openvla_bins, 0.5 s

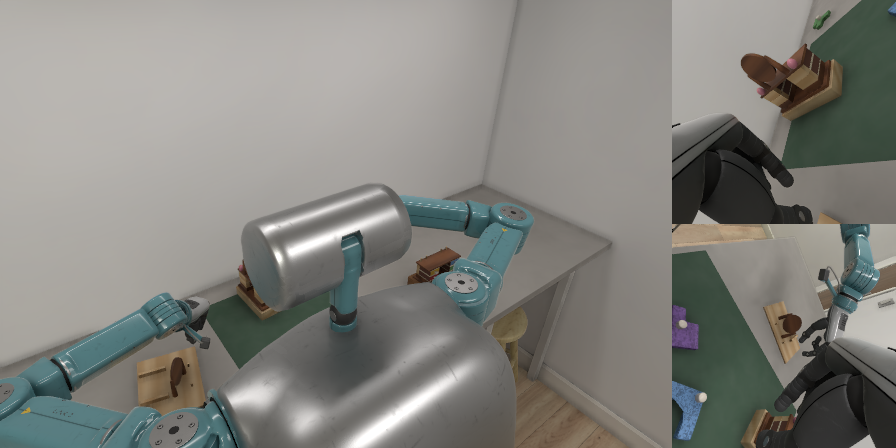R -17 125 1080, -23 62 75, -82 29 -50, 12, tips 15 28 124, 15 66 125, 7 44 74. L -331 257 1039, -19 73 65, -19 62 -76, 13, tips 15 -27 125, 15 -66 126, 6 -43 74. Base. Camera 844, 1 -86 -51

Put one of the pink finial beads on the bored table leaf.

128 128 128 128 128 128 31 128 128 128 128 128 128 128 128 128 39 128 141 116 93 122 33 128 128 128 128 128 128 128 128 128 128 128 128
